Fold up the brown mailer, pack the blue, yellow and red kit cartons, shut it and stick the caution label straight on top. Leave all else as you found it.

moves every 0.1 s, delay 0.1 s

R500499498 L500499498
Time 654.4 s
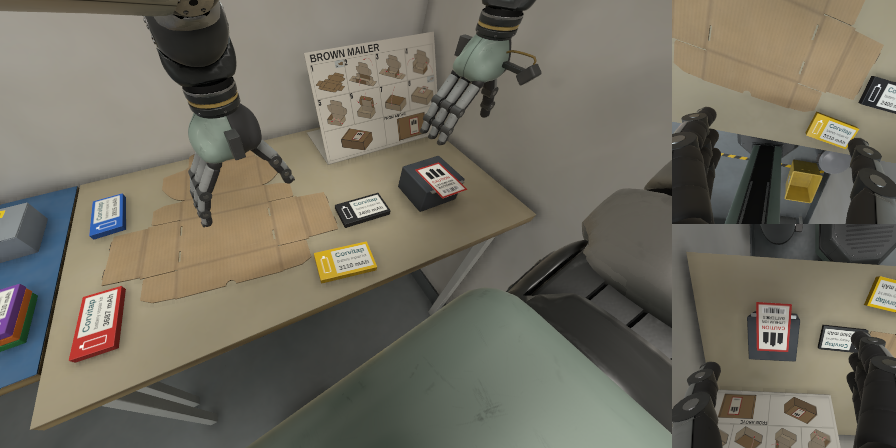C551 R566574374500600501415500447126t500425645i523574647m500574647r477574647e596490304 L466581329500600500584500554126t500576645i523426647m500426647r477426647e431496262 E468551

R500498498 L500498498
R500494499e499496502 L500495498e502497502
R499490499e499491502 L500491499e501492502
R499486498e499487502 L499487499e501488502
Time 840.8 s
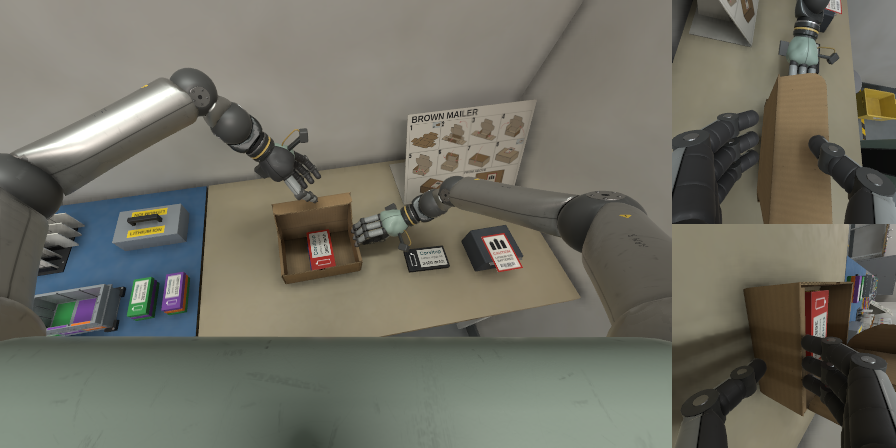C561 R526689342421560485441420488035t500473645i523526647m500526646r477526647e605591299 L487638351559580495517481403050t500534645i523467647m500467647r477467647e395575301 E500560

L494512495502497499500
L497512488
L502511481
Rm500494500r500494499 L505514474499501503500e496505495
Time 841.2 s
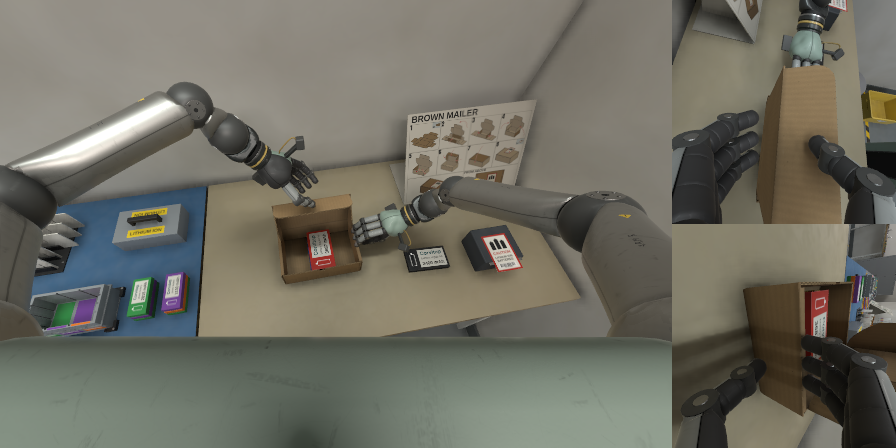C561 R526689342421560485441420488035t500473645i523525646m500526646r477525646e605591299 L486643348560580498519483403050t500534645i523467647m500467647r477467647e392579296 E500560

L507517470500501505500t500501500e498504497
L508520471504501507500
L507523473508501508500
L505524476511500509500
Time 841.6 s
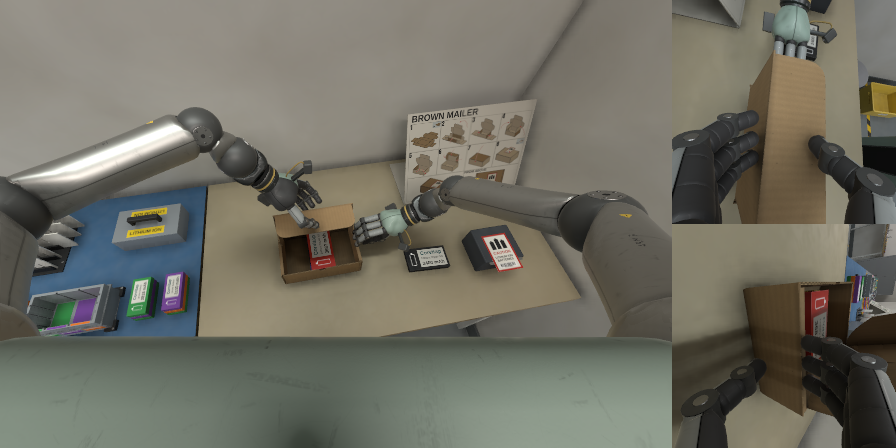C561 R526688342421560485441420488035t500473645i523525646m500526647r477526646e605591299 L488649337554584499519486403050t500534645i523467647m500467647r477466647e391580295 E500560

Ri500493499r500494500 L504522482513500510500
Rm500494499 L504521487514500510500r500502500
L503517492514499509500i500501500r500501500
L502510496509499506500t500495500i500503500m500502500r500503500
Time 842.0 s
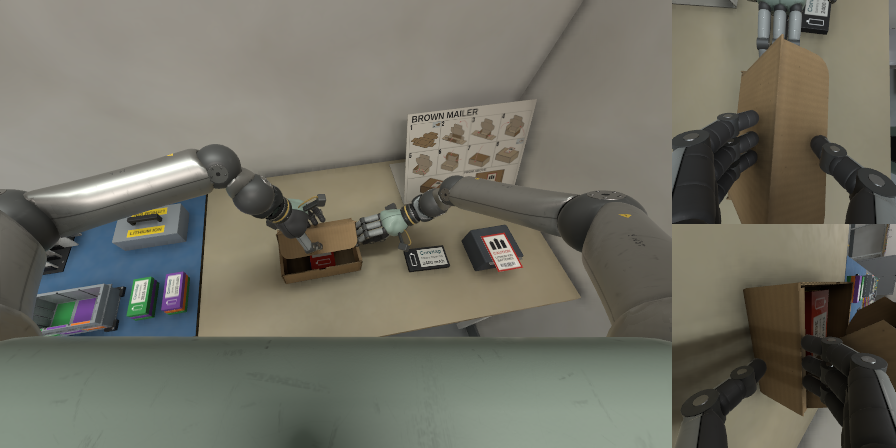C560 R526688343421560485441420488035t500473645i523526647m500526647r477526647e604591299 L490659330542590515519507402052t500536645i523467647m500467647r477466647e392585293 E500560

Lt500494499i500503499m500503499
Lt500494499
Li500502500m500503500r500504500
Rr500493499 Lt500497500m500501500r500503500
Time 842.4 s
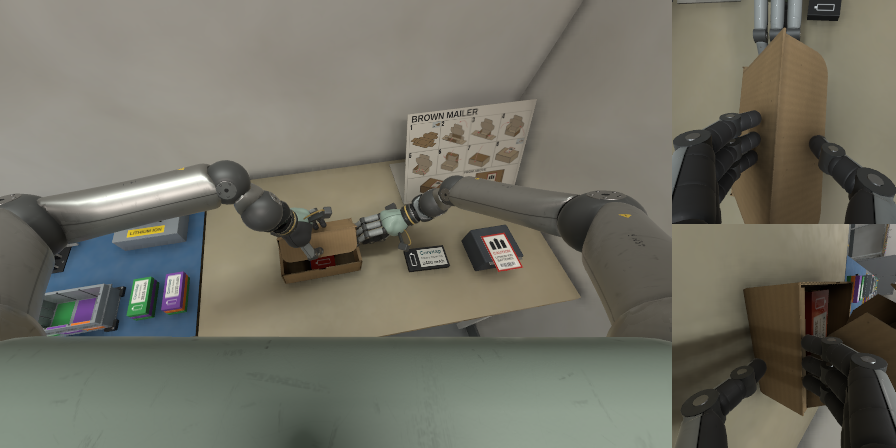C560 R526688343421560485441420488035t500473645i523526647m500526647r477526647e604591299 L491661328537590522519516403048t500535645i523469646m500469646r477466647e393587293 E500560

Rm500493498 L500502500501500500500t500498500i500500501
Ri500492499r500493498 L500507497504500502500t500499500i500499500m500499500r500502500
L501513494507499504500
L502516495507499506500t500499500
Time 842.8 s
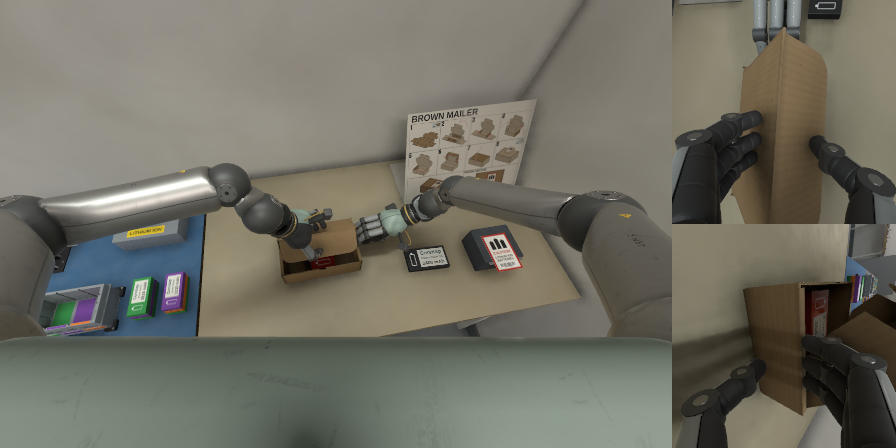C560 R526688343421560485441420488035t500473645i523526647m500525647r477526647e604591299 L491662328536590525518519404047t500535645i523470647m500470646r477466647e393587293 E500560

Rm500494499 L502517498506498508500t500499500i500499500r500501500
Rr500494499 L501517501505497508500
L502515501503498507500
L501508502502499504500t500496500r500502500
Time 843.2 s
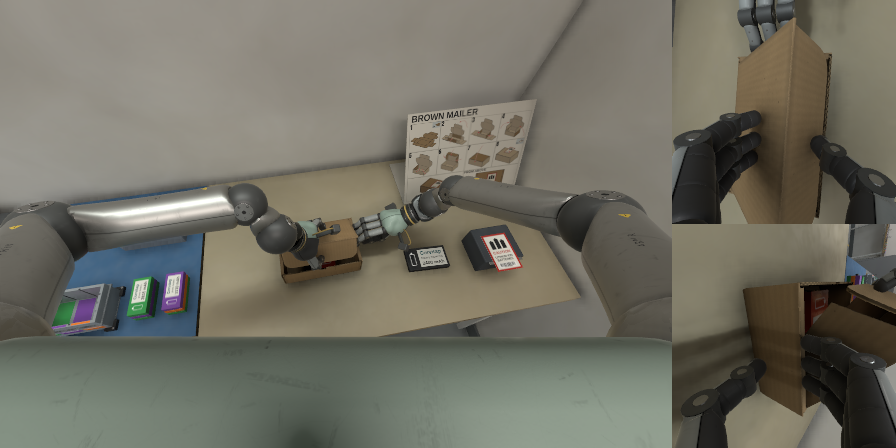C560 R525688343421560485441420488035t500473645i523525647m500525646r477525646e604591299 L491669326526591534518530406049t500536645i523469646m500469646r477466647e398592294 E500560

L500503502501499502500t500495500i500501500
Ri500493498 Lt500493499m500501500
Lt500494499
Rr500495499 L499502503t500496499
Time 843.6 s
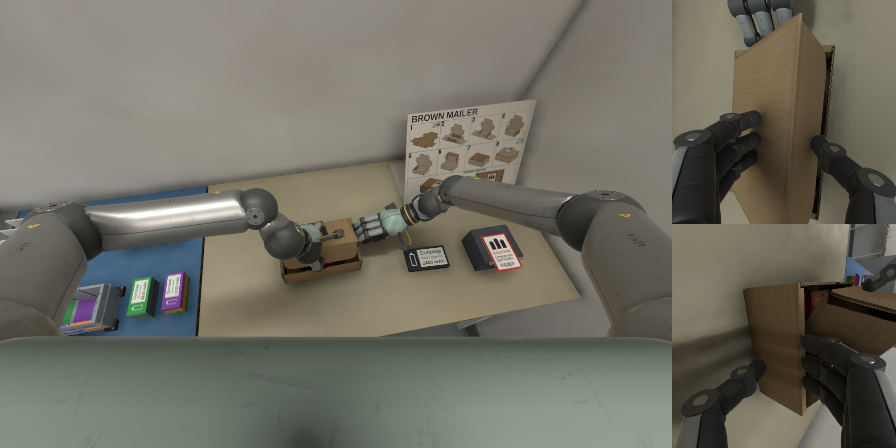C560 R525688343421560485441420488035t500473645i523525647m500525646r477525646e604591299 L492671326521591535517532407049t500536645i523469647m500469646r477466646e401594295 E500560

Rm500495499 L499503503500500501500t500497500m500500501
L498505503500501502500i500499500
L499507503502501502500t500497500m500499500
L499507502503500501500t500497500r500501500
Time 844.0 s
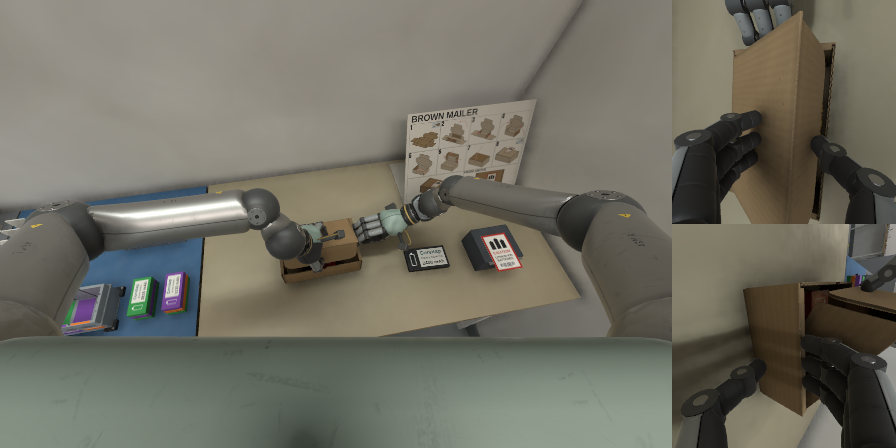C560 R525688343421560485441420488035t500473645i523525646m500525646r477525646e604591299 L491672326520591536516533407050t500536645i523469647m500469647r477466646e402594296 E500560

Ri500493499
Lt500496499
Lt500495499i500501500m500501500r500502500
Lt500494499
L498502502502499500500
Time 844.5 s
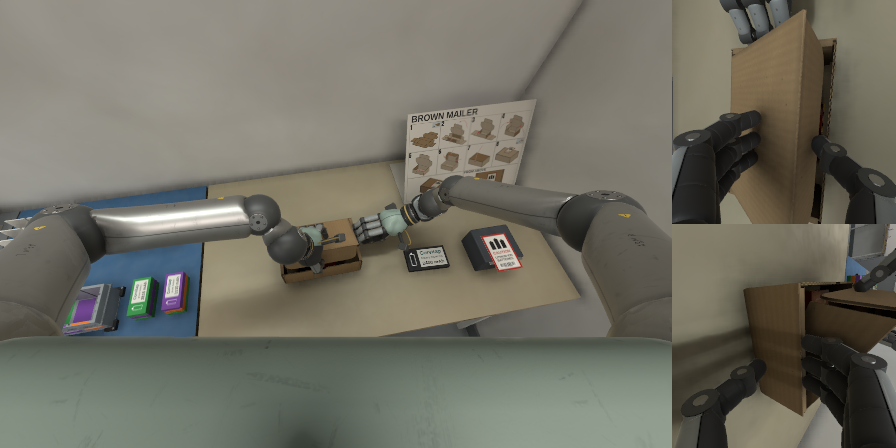C560 R525688343421560485441420488035t500473645i523526646m500526646r477526646e604591299 L491673326520590538515535408050t500537645i523469647m500469646r477466646e402595295 E500560

L498505498505499500500e496501496
Ri500493499m500494500 L498508494508499501500t500495500e495502495
L499507491508499501500t500497500
L499505491506499501500
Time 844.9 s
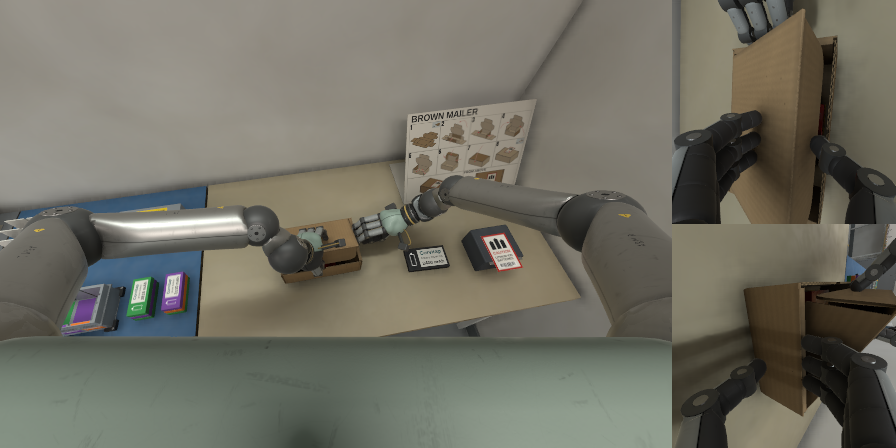C560 R525688343421560485441420488035t500473645i523526646m500526646r477526646e604591299 L491675325519588545516542411049t500535645i523470647m500469646r477465646e401596293 E500560

Rm500494499 L498503495t500498500i500499500m500501500r500503500
Rr500494499 L498501499501500500500m500501500
Lt500499500
L499501500m500501500
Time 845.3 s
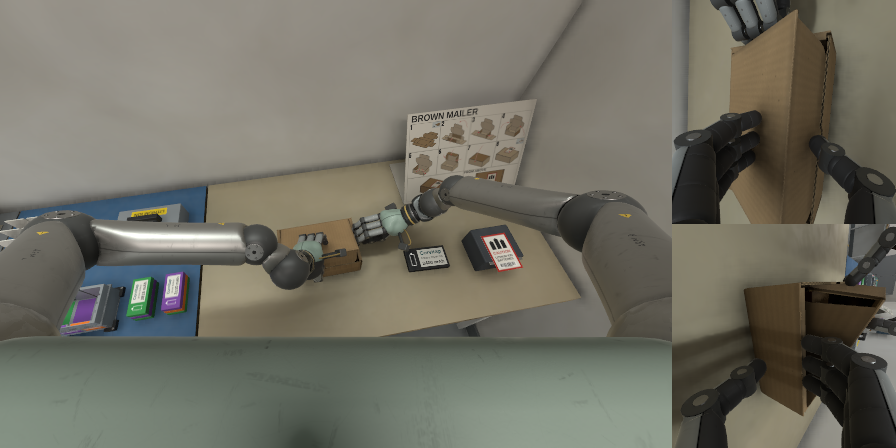C560 R526688343421560485441420488035t500473645i523526647m500526647r477526646e604591299 L491676322517585550516547413050t500535645i523469647m500468647r477463647e400596292 E500560

hold
Ri500492499 L500501499498500500500
L500500497492500498500
Rm500493499 L500500494486500497500
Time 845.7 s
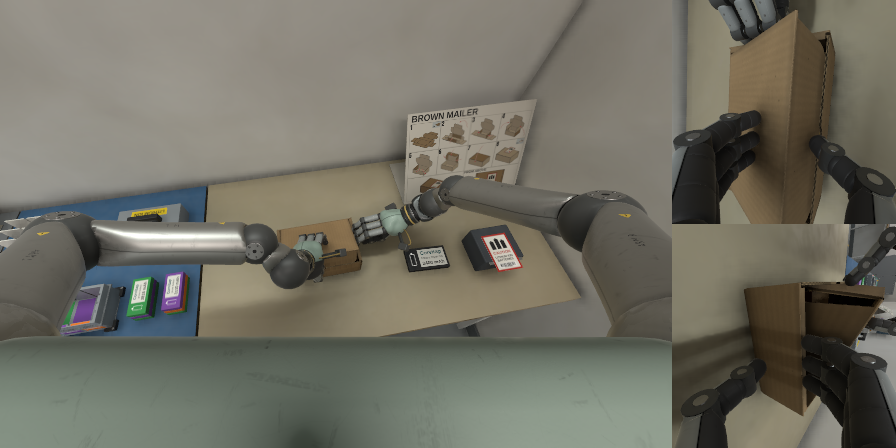C560 R526688343421560485441420488035t500473645i523526647m500526647r477526646e604591299 L492676322518586547516545412050t500535645i523469647m500467647r477463647e400596292 E500560

L500502492483500497500i500498500m500499500
L501502492483500497500m500499500r500507499
Rr500493500 L500501494488500498500m500499500r500508499
Rm500493498 L500500498494500499500r500509499
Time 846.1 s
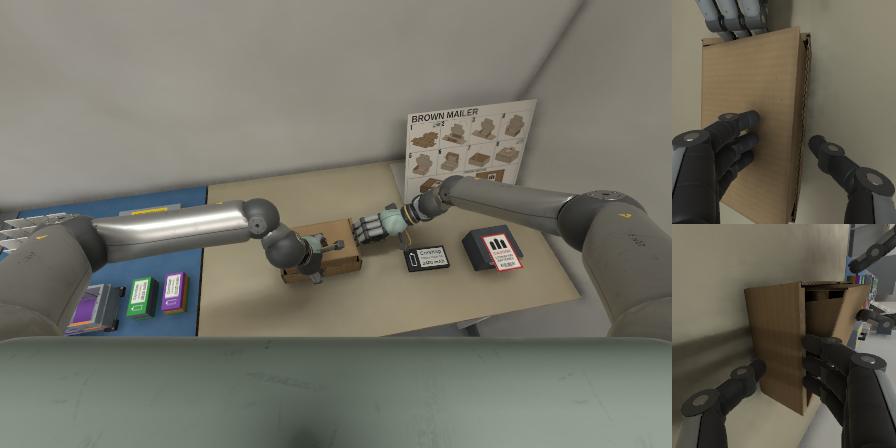C561 R526688343421560485441420488035t500473645i523526647m500526647r477526646e604591299 L492676319522594527517523404050t500534645i523468646m500467647r477462647e401598292 E500560

Lr500508499
Ri500492498r500494499 Lr500508499
L500500500r500508499
hold
L500500499r500507500
Rm500494499 L500500499r500507500
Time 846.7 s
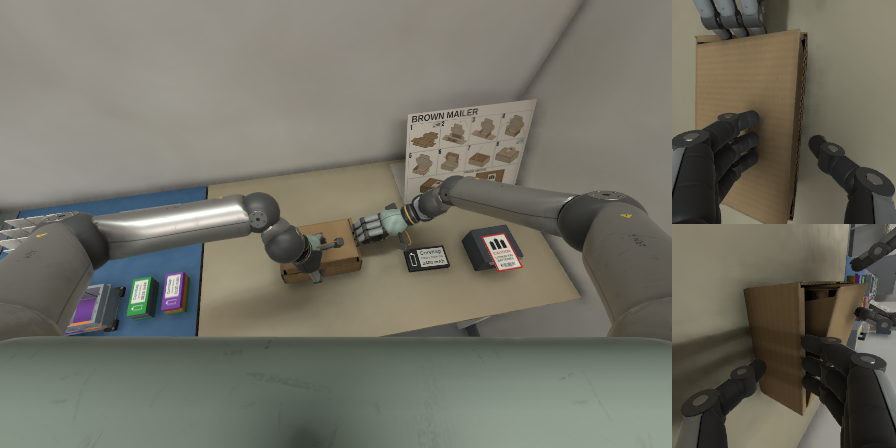C560 R526688343421560485441420488035t500473645i523525647m500525646r477525647e605591299 L492676319522595524517520404050t500534645i523467646m500467647r477467646e402598293 E500560

Rr500495499
hold
L500502498496500498500
L500504497491499496500
Rr500495499 L500506496488499496500r500503499
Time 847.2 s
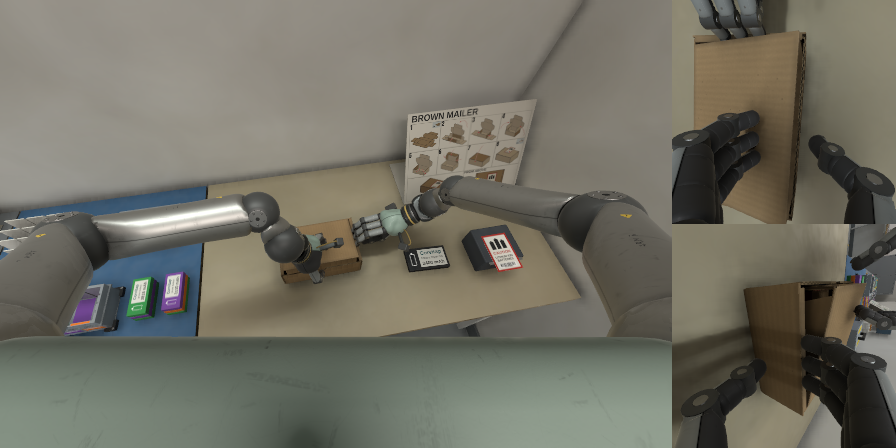C560 R526688343421560485441420488035t500473645i523525647m500525646r477525647e605591299 L492676318523595522518518403050t500534645i523467646m500467647r477469647e402597293 E500560

L500508495488500497500
L501510495490500498500r500501500
L501511497494500499500r500499500
L501507498497500499500
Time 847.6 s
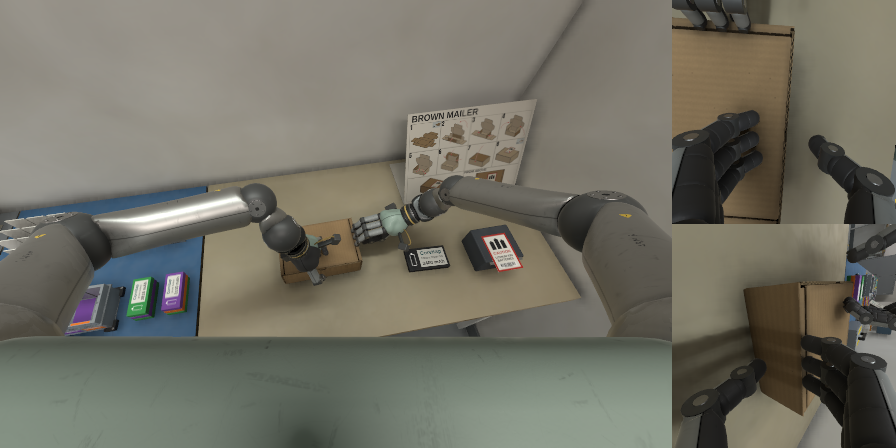C561 R526688343421560485441420488035t500473645i523525646m500525646r477526647e605591299 L492680316527596506519501402050t500534645i523467646m500467647r477471646e402598293 E500560

L500505498r500497501
Lr500497502
Lr500496503
R502505497t500501500i500496499m500497500r500497499 L500503498t500501500i500499500m500499500r500494503
R502495498t500502500i500499500m500499500r500499500 L500489498t500505500i500495500m500495500r500489503
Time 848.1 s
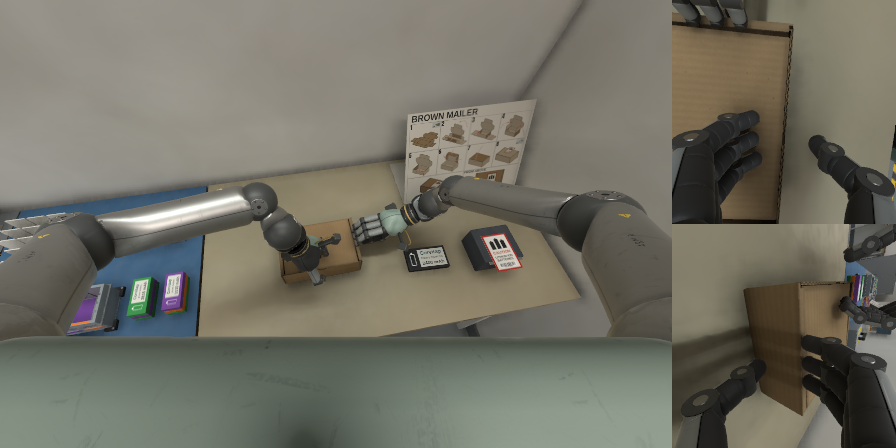C560 R525688343421560485441420488035t500473645i523525646m500525646r477526647e604591299 L492681316527596504519499402050t500534645i523467646m500467647r477471645e403598293 E500560

R503481498500500496500t500504499i500498500m500498500r500497500 L498474500500502500500t500508500i500492500m500492500r500484503
R507464498502500489500t500505499i500498500m500497500 L491474506504512502500t500511500i500489500m500490500r500487500
R514456496503500482500t500506498i500497499m500497499r500497499 L483487509508525504500t500512500i500489500m500489500r500490499
R511469495503500486500t500500501i500499500m500499500r500499500 L477494512511533506500t500513500i500488500m500488500r500491499e490482505
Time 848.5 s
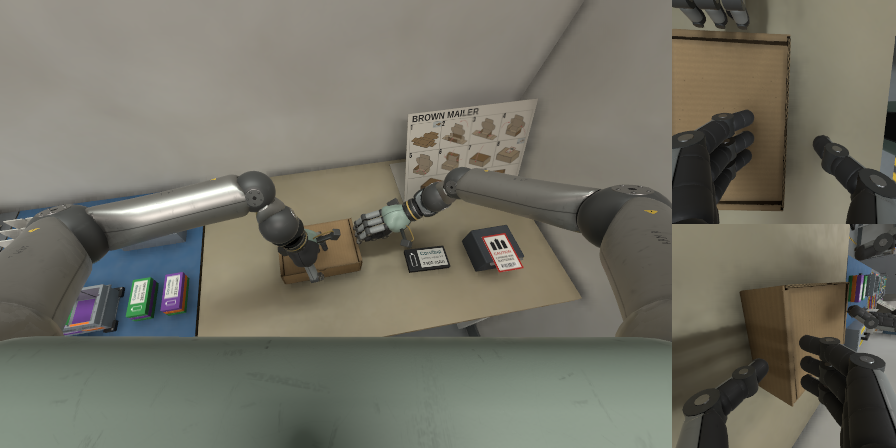C561 R527680341426566486435425488030t500476644i523524646m500524647r477523646e611585297 L490673316526596504511501401062t500540645i523460647m500460647r477457648e401594294 E500560

Rt500500501 L473496515512536507500t500513500i500488500m500488500r500490499e489480505
R500499499t500505499i500497500m500497500r500497500 L473496516511536507500t500512500i500488500m500488500r500490500
Rt500500501i500498500m500498500r500499500 L475496516510535508500i500492500
Rt500504499r500498500 L476496514509534508500r500496500
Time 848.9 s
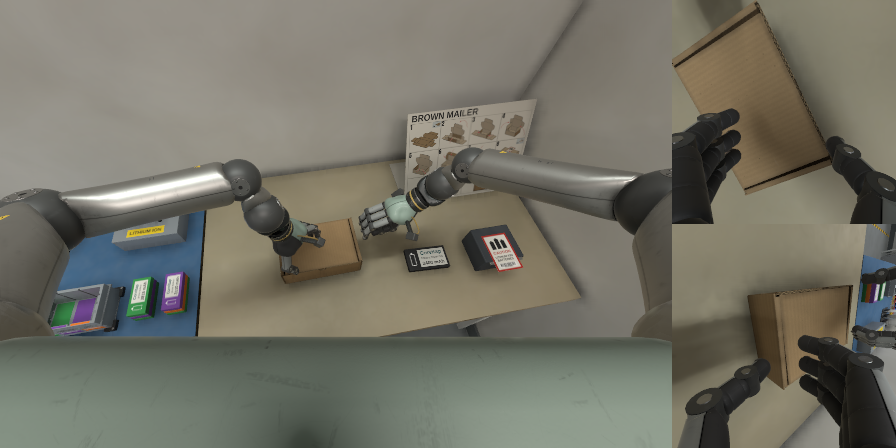C561 R530673341435575488426434486027t500478645i523522646m500522646r477522646e616578298 L479671323520598508459516410090t500554645i523446647m500446647r477446647e397587296 E500560

Rt500498501r500500501 L476495514509534508500
L475496513508535509500
L475496513507535510500
L476495514507534510500
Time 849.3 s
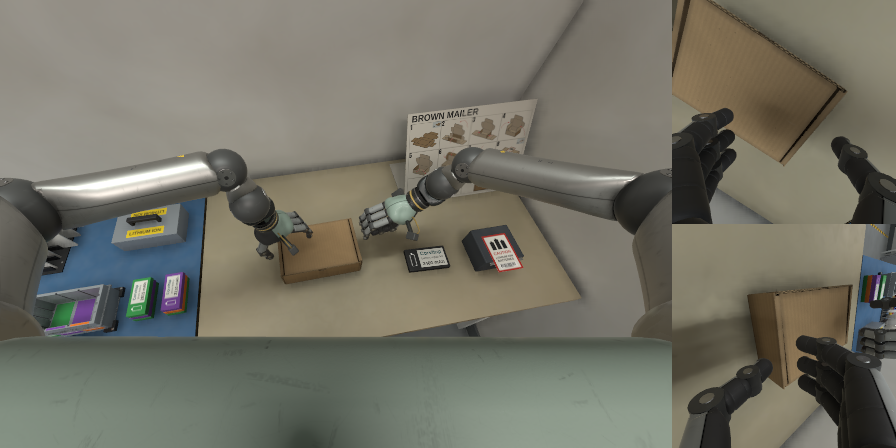C561 R530673341435575488426434486025t500479645i523521646m500521646r477521647e616578297 L467669330512598513414517451099t500558645i523442647m500442647r477442647e392579296 E500560

L476496514506534510500e495486502
Rr500500499 L476496514505534510500e495485502
L476496514505534510500e495486501
L476496514505534511500
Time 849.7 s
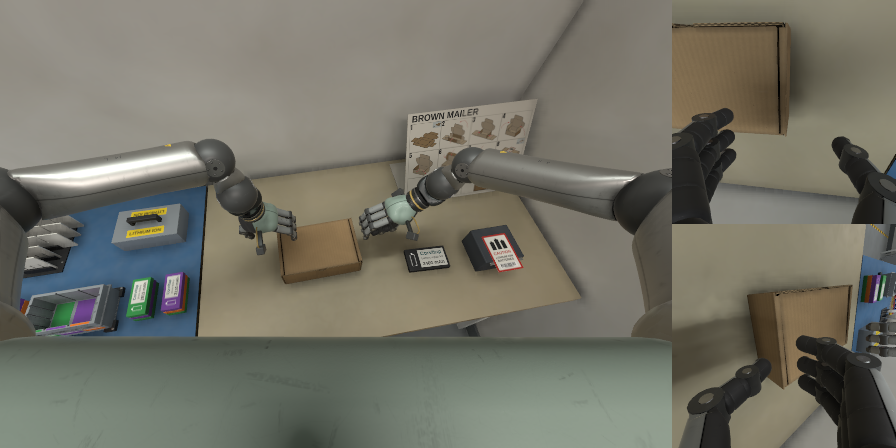C561 R530673341435575488426434486025t500478645i523521646m500521646r477521647e616578297 L458668336506599516400507495099t500559645i523442647m500442647r477442647e390575296 E500560

L476495514504534511500
L476495514503535512500
L476496513502534512500
R500500499 L476496514502534512500
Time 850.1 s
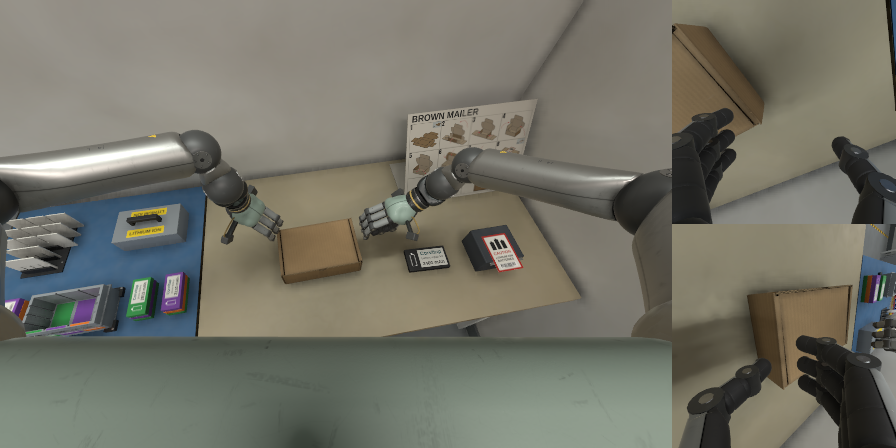C561 R530673341435575488426434486025t500478645i523521646m500521646r477521646e616578297 L447666343499598520412490546099t500559645i523442647m500442647r477442647e387570295 E500560

L476495514502534512500
L476495513501533513500
L477496513500532513500e500488503
L486497508500522509500
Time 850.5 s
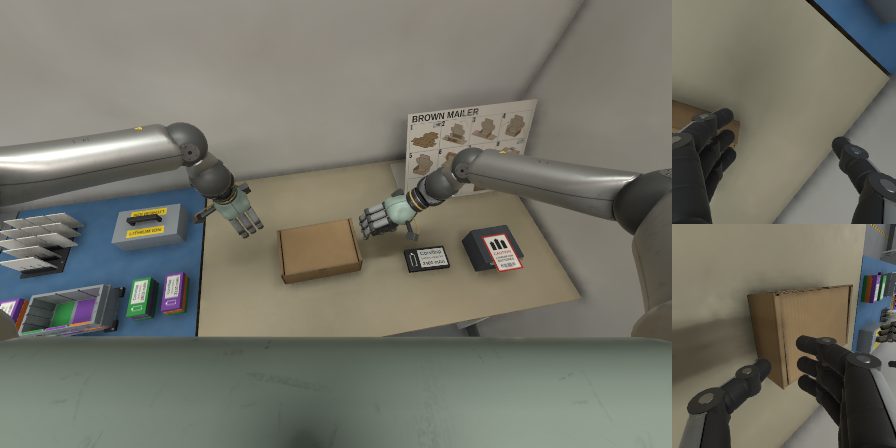C561 R530673341435575488426434486025t500478645i523521646m500521646r477521646e616578297 L436664349493597524449476582099t500559645i523442647m500442647r477442647e385565294 E500560

L496498502
L500499499
hold
hold
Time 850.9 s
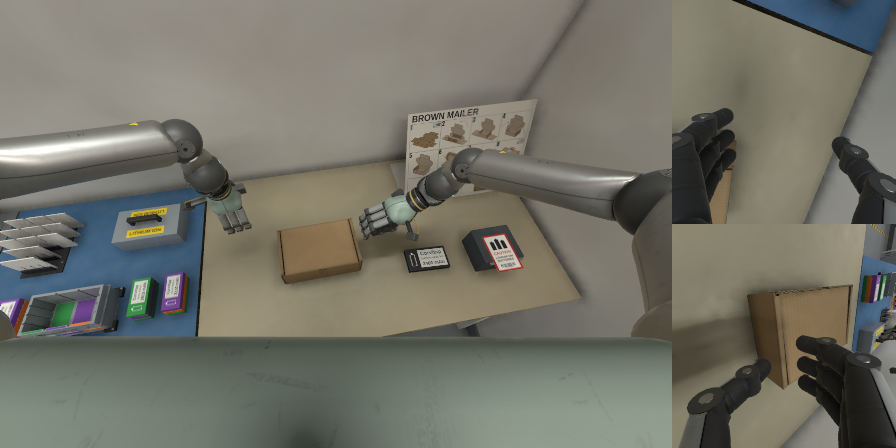C561 R530673341435575488426434486025t500478645i523521646m500521646r477521646e616578297 L432664352490596526467473590099t500559645i523442647m500442647r477442647e385563295 E500560

hold
hold
R499500499 L499499500
hold
R500499499
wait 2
B499498496
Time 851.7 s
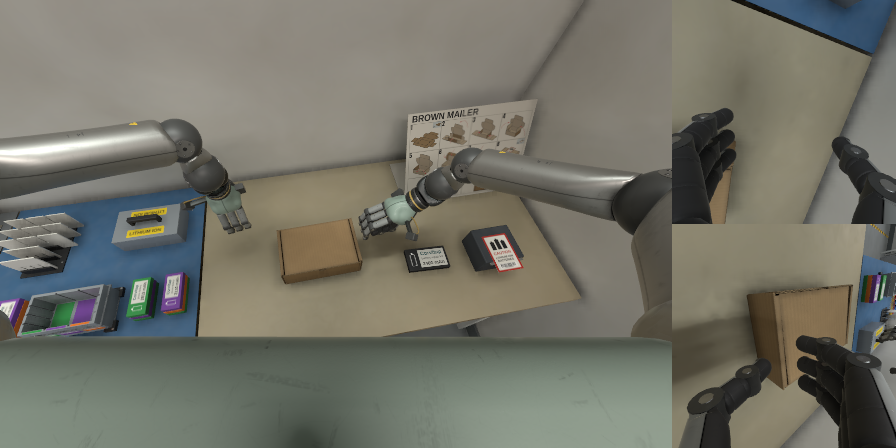C561 R530673341435575488426434486025t500478645i523521646m500521646r477521646e615578297 L432664352490596526467473590099t500559645i523442647m500442647r477442647e385563294 E500560

B495491482
B489482465
B485475452
B485474451
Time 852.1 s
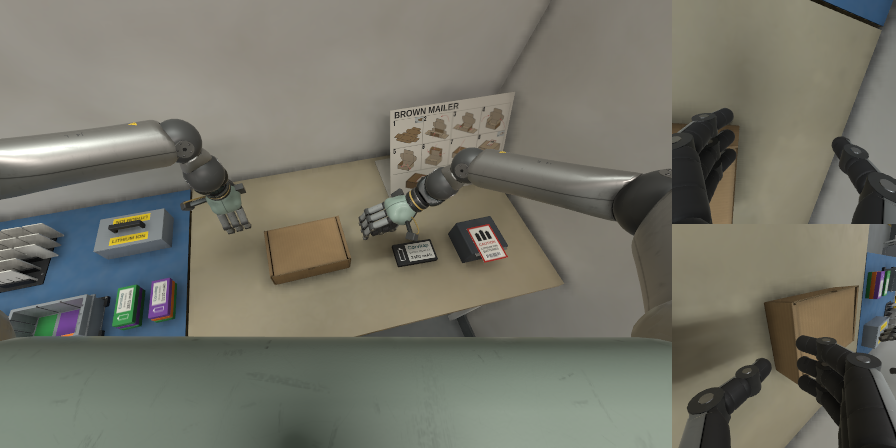C561 R532673340435575487426434486025t500478645i523521646m500521646r477521646e615578299 L433664351491596525467473590099t500559645i523442647m500442647r477442647e385563292 E500560

B488478459
L498501499 B493488478
hold
hold
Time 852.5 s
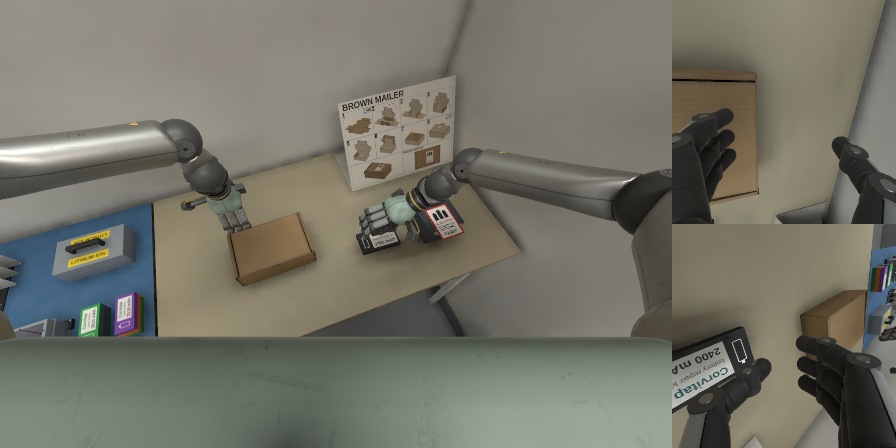C560 R528673342434574488427433486025t500478645i523521646m500521646r477521646e611578299 L430663353489596526468472590099t500559645i523442647m500442647r477442647e380563296 E500560

hold
L502498499
hold
hold
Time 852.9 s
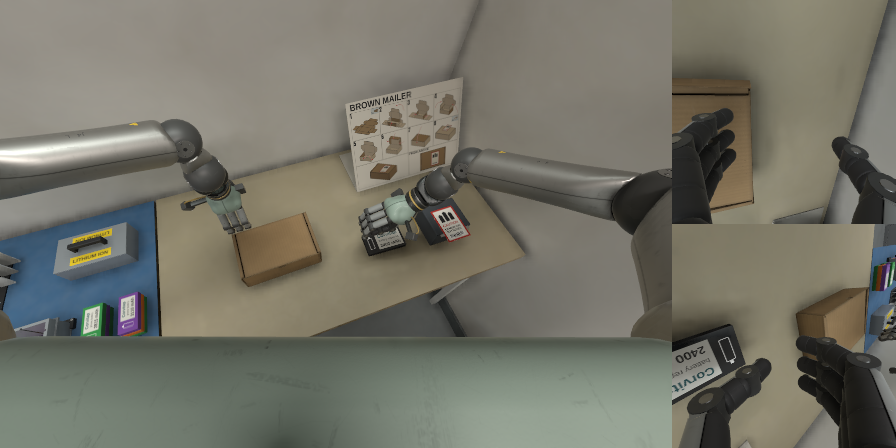C561 R531673341435575488426434486025t500478645i523521646m500521646r477521646e617578297 L432664352490596525467473590099t500559645i523442647m500442647r477442647e386563294 E500560

hold
hold
hold
R502499497501502500500
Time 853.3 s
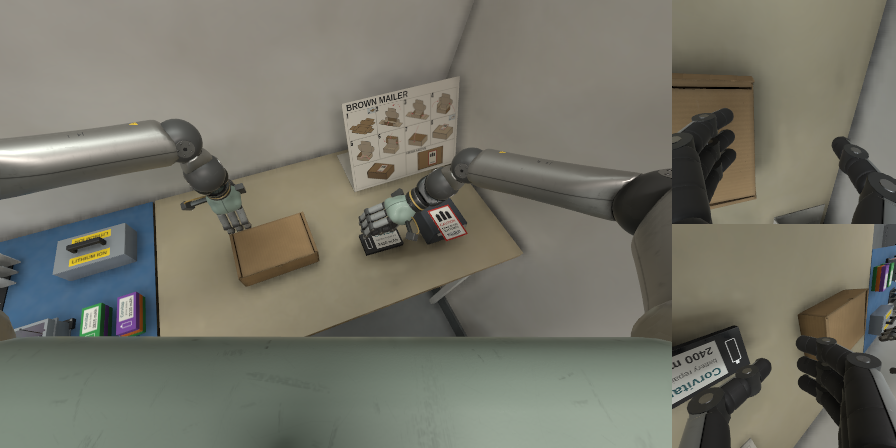C561 R530673341435575488426434486025t500478645i523521646m500521646r477521646e615578297 L432664352490596526467472590099t500559645i523442647m500442647r477442647e384563295 E500560

R522500486503511503500
R544500475506522507500
R555499472508527510500
R557499474508527511500
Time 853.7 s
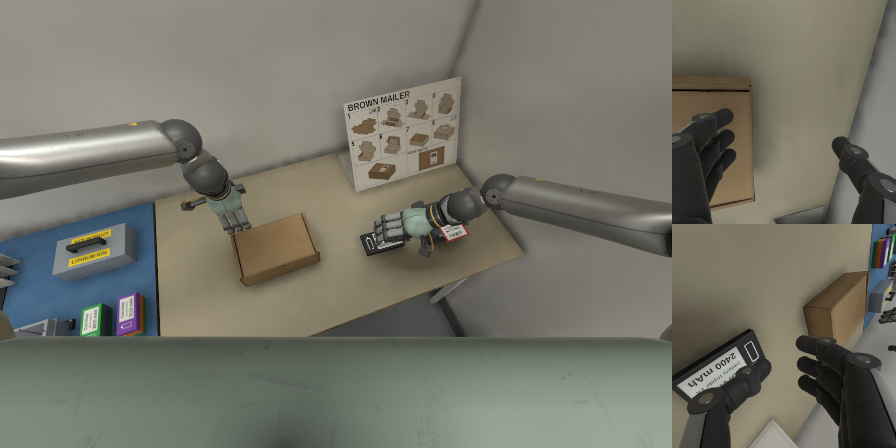C561 R542673334430571507429430498025t500478645i523521646m500521646r477521646e629579283 L432664352490596525467473590099t500559645i523442647m500442647r477442647e385563294 E500560

R556502478507526512500
R554505482507525514500
R553507486507524515500e511496464
R555509488507524515500e504504475 L499500500
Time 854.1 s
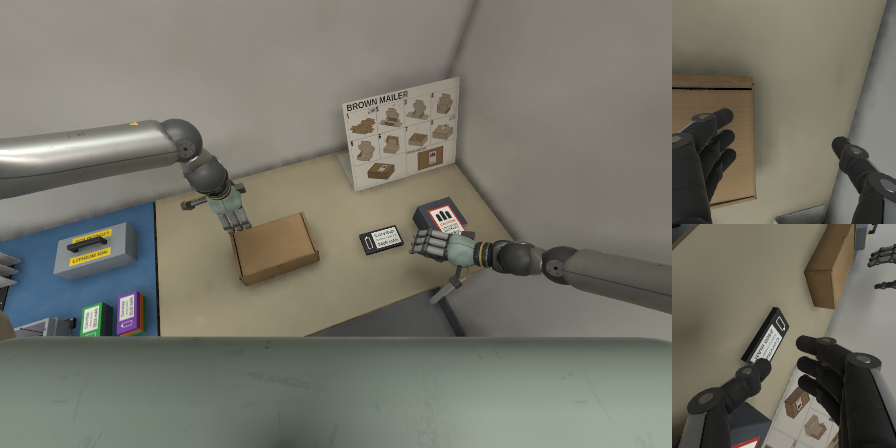C561 R567675327428555542446417515025t500478645i523521646m500521646r477521646e643575256 L432664353490596526467472590099t500559645i523442647m500442647r477442647e384563295 E500560

R556511494508524516500e497518483
R555513500508523517500
R551516508509522518500
R546518515509520519500
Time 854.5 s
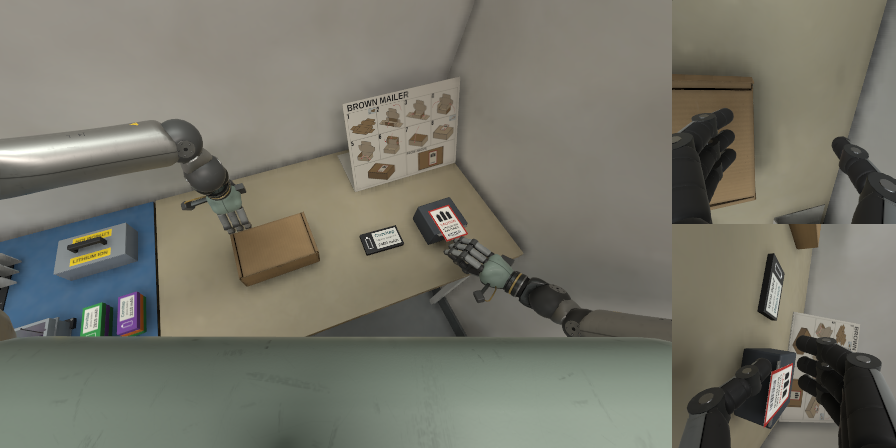C561 R594680327438528573477404518025t500478645i523521646m500521646r477521646e640587246 L432664352490596526467472590099t500559645i523442647m500442647r477442647e384563295 E500560

R528512510506513513500
R509505503
hold
hold
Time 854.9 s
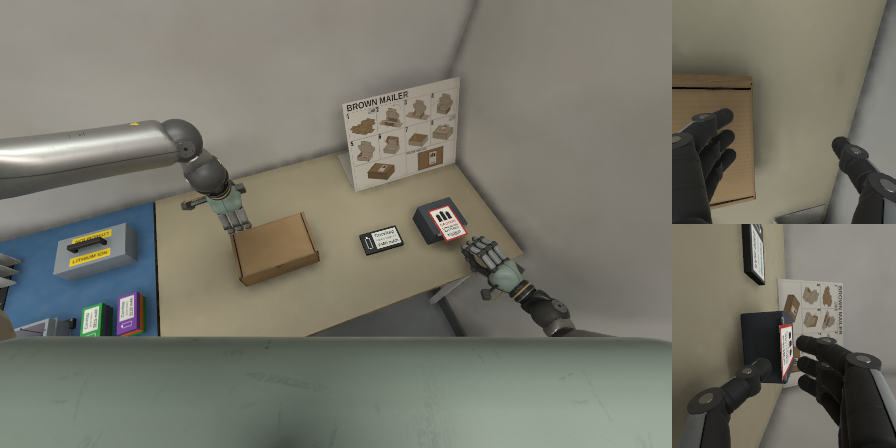C561 R602682330444518581490402515025t500478645i523521646m500521646r477521646e634599244 L432664352490596526467472590099t500559645i523442647m500442647r477442647e384563295 E500560

hold
R499500499
R497501502500502500500t500503500i500498501m500498501r500498501
R491505509500504500500t500505500i500496501m500496501r500496501
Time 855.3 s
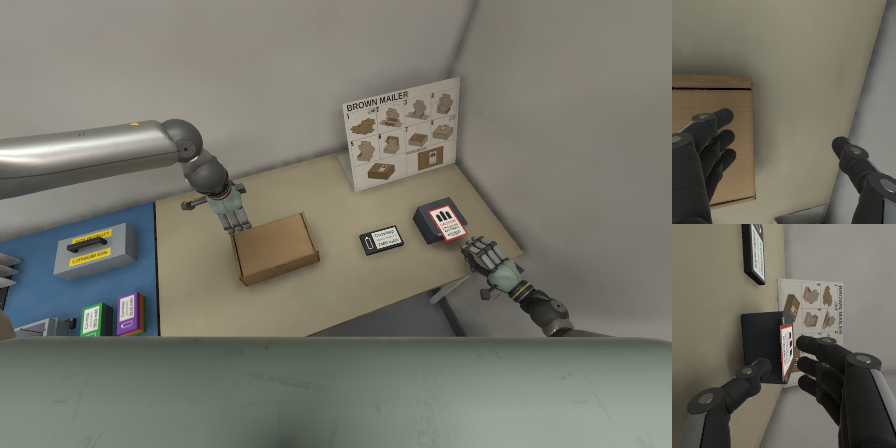C561 R602683331445518582490402515025t500478645i523521646m500521646r477521646e634599244 L432664352490596526467472590099t500559645i523442647m500442647r477442647e384563295 E500560

R487508515500505500500t500505500i500496500m500495500r500496500
R489506521t500505500i500494500m500494500r500494500
R492503521t500505500i500494500m500494500r500494500
R495501515t500505500i500495500m500494500r500495500
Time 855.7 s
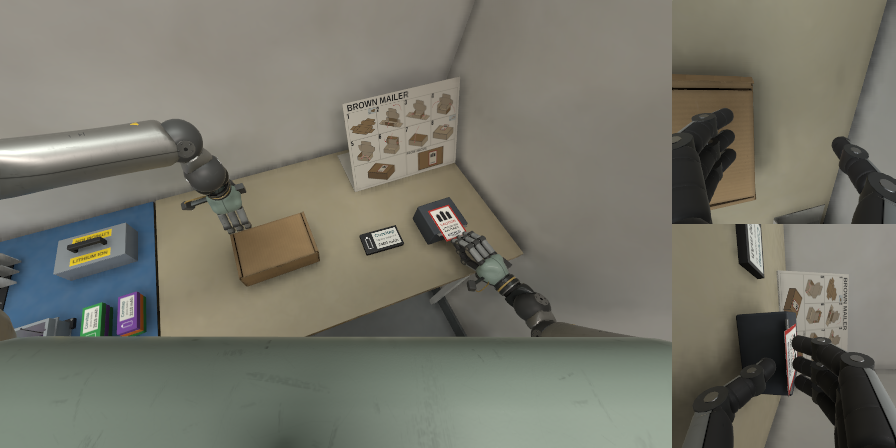C561 R598686338449517584491402515015t500483645i523516647m500515647r477516647e631603246 L432664352490596526467472590099t500559645i523442647m500442647r477442647e385563295 E500560

R497499508t500505500i500494500m500494500r500494500
Rt500505500i500494500m500494500r500494500
Rt500505500i500494500m500494500r500494500
Rt500505500i500494500m500498500r500494500
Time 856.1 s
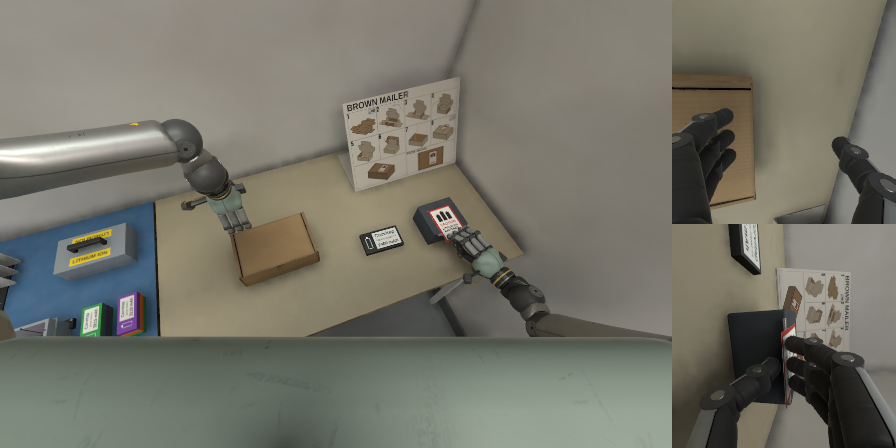C561 R597686341449517584491402515003t500488645i523509647m500509647r477510647e630604248 L432664352490596526467472590099t500559645i523442647m500442647r477442647e385563295 E500560

Ri500498499m500498499r500498499
Rt500502498i500498498m500496498r500497498
Rt500505497i500496497m500495497r500495497
Ri500496498m500495498
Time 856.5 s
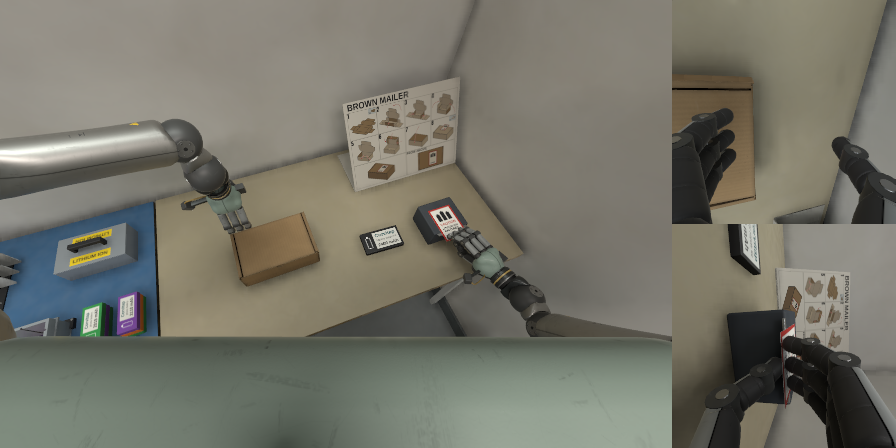C561 R597686341449517584491402515000t500492645i523508647m500508647r477509647e630604248 L432664352490596526467472590099t500559645i523442647m500442647r477442647e385563295 E500560

R500499498t500504498
R500496498
R500490498
R500484498r500497499
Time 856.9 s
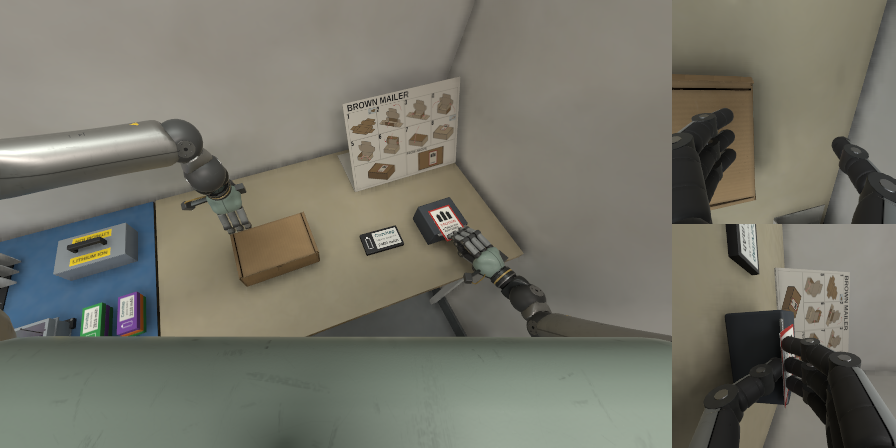C561 R597684341449518584491402515000t500492644i523507646m500507647r477507646e630603248 L432664352490596526467473590099t500559645i523442647m500442647r477442647e385563295 E500560

R500478498t500504498
R500470498e517475501
R499466499501499500500r500499500
R499465500
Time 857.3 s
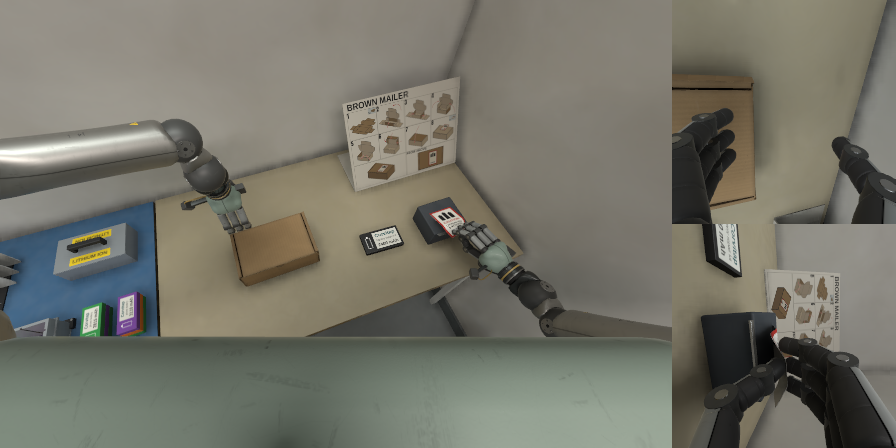C561 R597674341449518584491402515000t500493644i523504645m500507647r477505646e636594248 L432664352490596526467472590099t500559645i523442647m500442647r477442647e384563295 E500560

R499470499
R500483499
R500494499t500503499m500496498
hold
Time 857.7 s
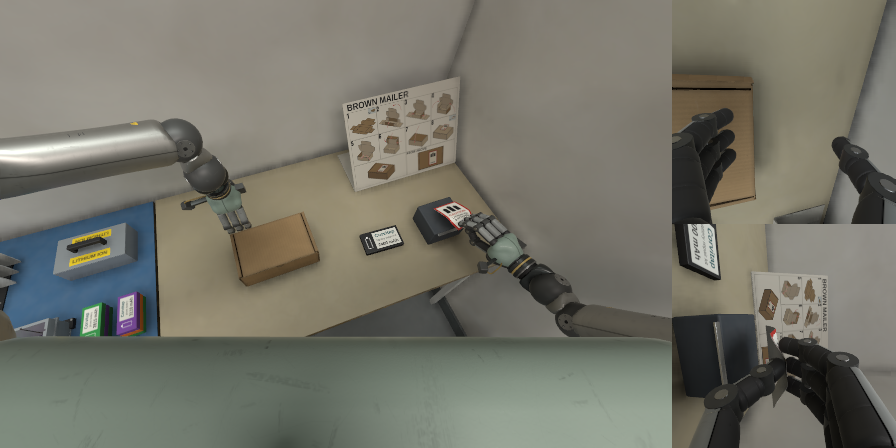C561 R597664341449517584491402515000t500493644i523504645m500507647r477504646e642584246 L432664352490596526467472590099t500559645i523442647m500442647r477442647e385563295 E500560

hold
R471498498499500500500 L505507486
R443496496497499500500 L509514476500499499500
R432495495496499499500 L505511481
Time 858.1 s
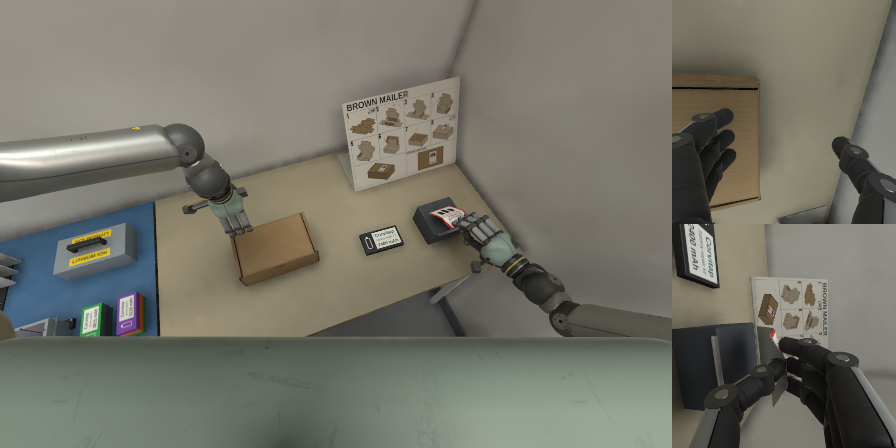C561 R588664341448518584491402516000t500493644i523504645m500507647r477504646e641585246 L433666348490596525467473590099t500559645i523442647m500442647r477442647e384564295 E500560

R434495495497499499500i500499500e493510511 L500503493
R433495496497499499500m500495498
R434496497496499499500
R436496496496499499500
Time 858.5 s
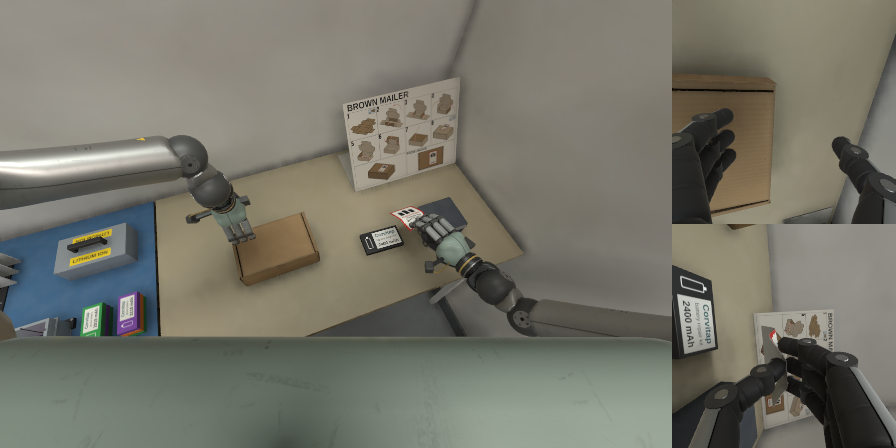C561 R559663340448523582490403521000t500493644i523504645m500507647r477504646e639589251 L434668346490596525466473590099t500559645i523442647m500442647r477442647e384566294 E500560

R435495495496499500500
R436495495497499500500e476527517
R435495495497498499500e472528519
R435495496496499499500e468530519
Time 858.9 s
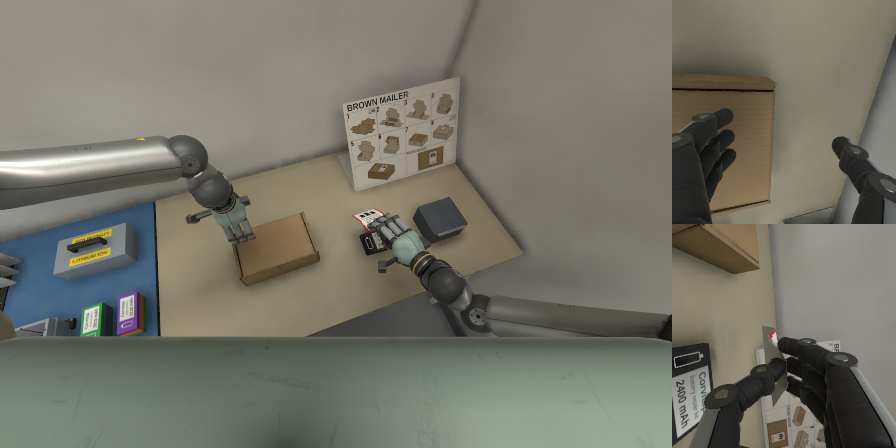C561 R530662338447528580489404526000t500493644i523503645m500507647r477504646e630601256 L434668346490596525466473590099t500559645i523442647m500442647r477442647e384566294 E500560

R436496496496499500500e463530517
R436496496497499500500e458529517
R435496496497499499500
R436496496496499499500
